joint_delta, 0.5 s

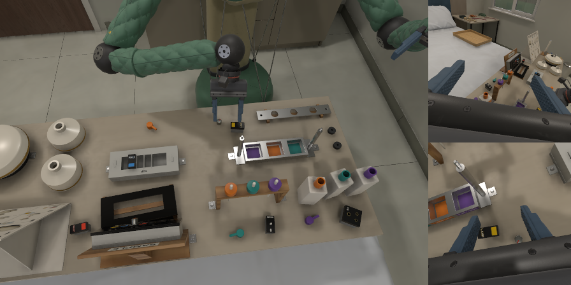R joints 23 50 -30 134 -156 101 64, 655 -320 102, 57 -20 -80, -33 -94 1, 68. L joints 53 20 -25 100 -97 63 -26, 870 8 428, 33 -93 -18, -95 -32 -5, 110. Torso joints 621. Camera 1105 -517 835, -45 15 -88, 32 95 0

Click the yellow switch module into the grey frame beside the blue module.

R580515364494506493597500 L500500500501499500501500
